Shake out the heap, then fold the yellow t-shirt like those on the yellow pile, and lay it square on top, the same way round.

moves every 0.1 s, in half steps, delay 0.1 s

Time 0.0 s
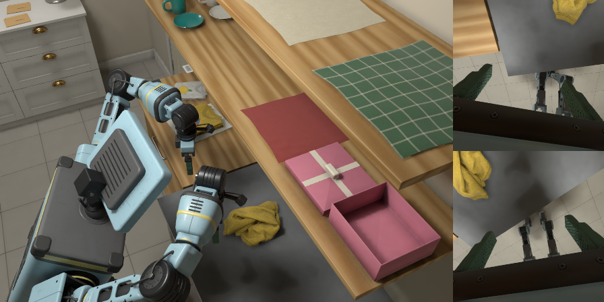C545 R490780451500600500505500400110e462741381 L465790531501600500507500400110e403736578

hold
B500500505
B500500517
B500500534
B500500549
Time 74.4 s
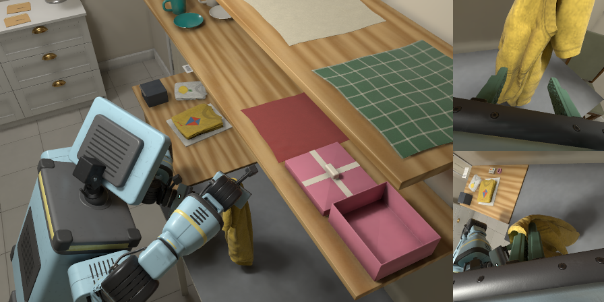C545 R506748464513570570579535450003e448715368 L486787470593532482481500402065e432798551

L524502501e500496502
L522502501500500500496e499498506
L522504501
L524502501
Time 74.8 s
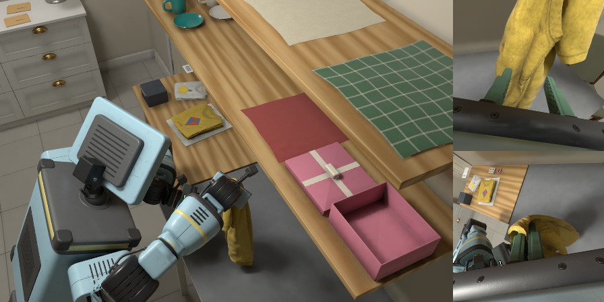C545 R506748464513570570579535450003e448715368 L491788470593532483482500402052e432798551

L526506499
L528508495498502500497
L528510495
L528510495500500500500
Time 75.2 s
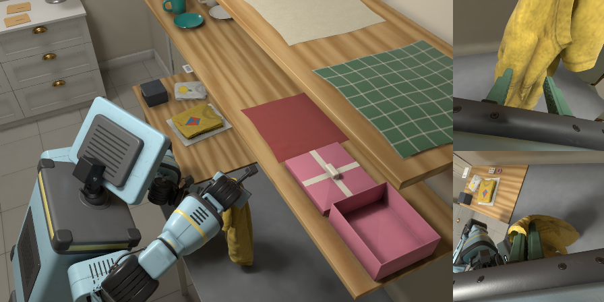C545 R506748464513570570579535450003e448715368 L496789470593532483482500402049e433798551

L528510495
L526508495
L516504496500500500497
L506502499500500500508
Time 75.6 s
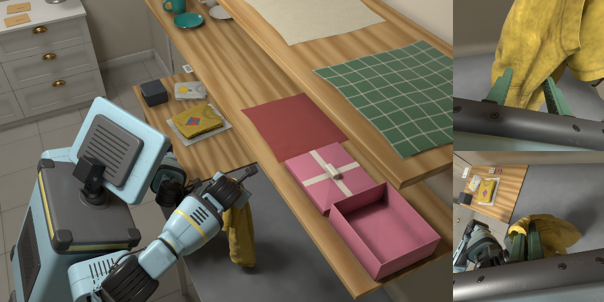C545 R506748464513570570579535450003e448715368 L502791469593532483482500402049e433800549

hold
hold
hold
hold
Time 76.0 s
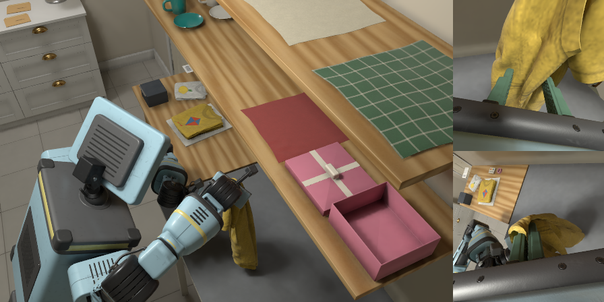C545 R506748464513570570579535450003e448715368 L503791469593532483482500402047e433800549

hold
hold
hold
hold
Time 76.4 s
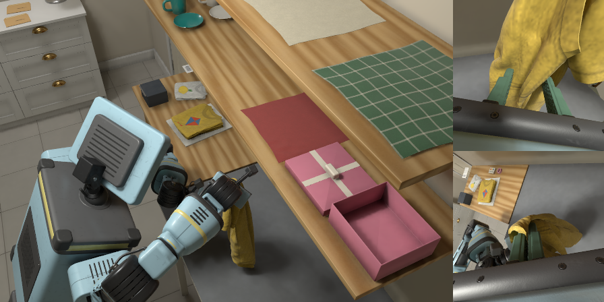C545 R506748464513570570579535450003e448715368 L503791469593532483482500402047e433800549

hold
hold
hold
L500500500500500500490
L500500500500500500490
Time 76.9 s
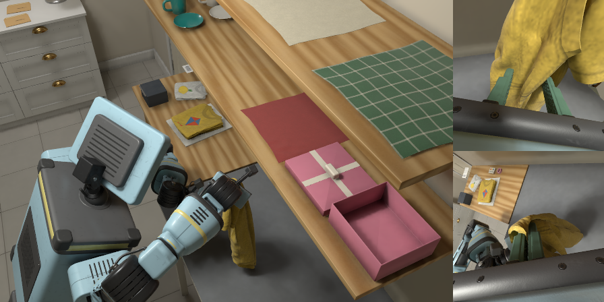C545 R506748464513570570579535450003e448715368 L503791469593532483482500402047e433800549

L500500500500500500490
L500500500500500500493
hold
hold
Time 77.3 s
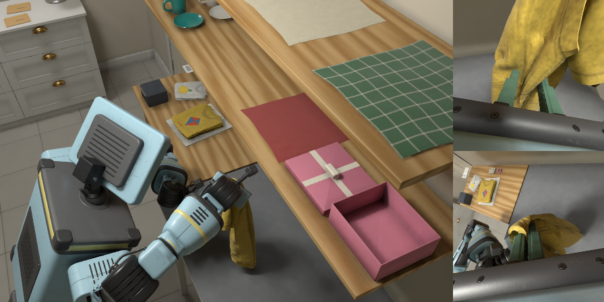C545 R506748464513570570579535450003e448715368 L503791469593532483482500402030e433800549

L500500500500500500490
L500500500500500500490
L500500500500500500494
hold
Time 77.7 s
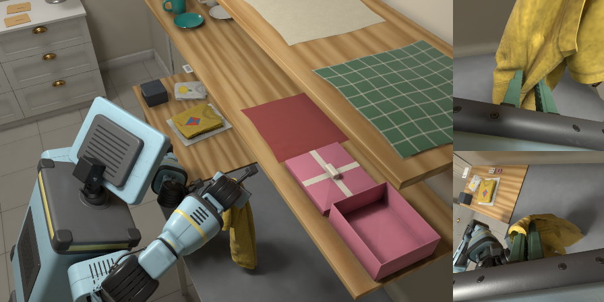C545 R506748464513570570579535450003e448715368 L503791469593532483482500402020e433800549

L500500500500500500493
L500500500500500500493
hold
hold
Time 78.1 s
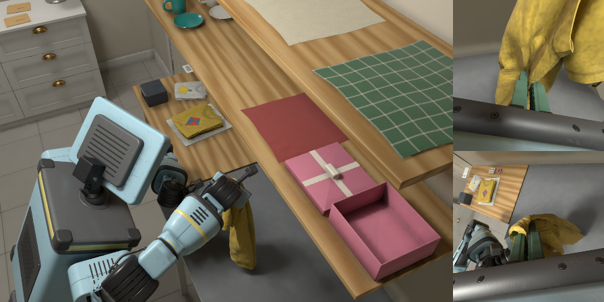C545 R506748464513570570579535450003e448715368 L503791469593532483482500402006e433800549

hold
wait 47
R496498500498492498500 L491488511502508504500
R494498499495484495500 L481476523503516508500e485474540
R494498497495480493500 L475470527503520510500
